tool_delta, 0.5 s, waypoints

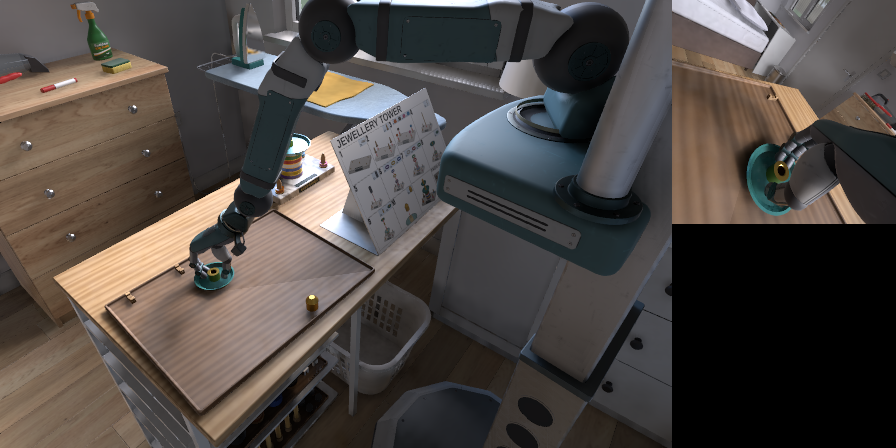R -278 686 712, 0 100 0, -98 0 18, 30, tips 15 24 124, 24 69 125, 7 69 125. Base. Camera 1534, 0 61 79, 100 0 0

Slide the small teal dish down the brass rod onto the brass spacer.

R500500501500500500487t501510499i500494500m500494500 B500500500
